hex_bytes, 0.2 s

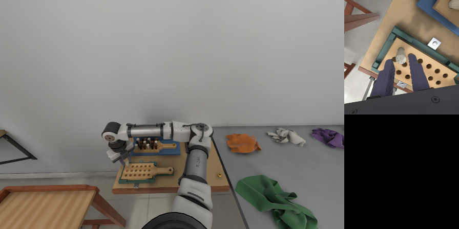R -244 566 338, 1 100 1, 69 -1 72, 24. Base. Camera 653, 0 60 80, 100 0 0

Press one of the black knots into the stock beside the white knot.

7D18426FF800800800BEC800800800
